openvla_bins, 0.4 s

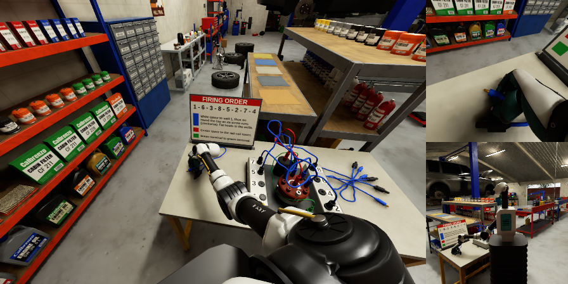R -127 170 889, -26 89 38, -54 -46 71, 3, tips 18 33 106, 18 59 108, 6 44 71, -10 40 63, -21 39 57. Base. Head -30 42. Camera 725, 0 -74 -67

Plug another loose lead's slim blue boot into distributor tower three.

128 128 128 128 128 128 0 128 130 128 128 126 128 128 128 125 128 128 126 128 128 127 128 128 128 128 128
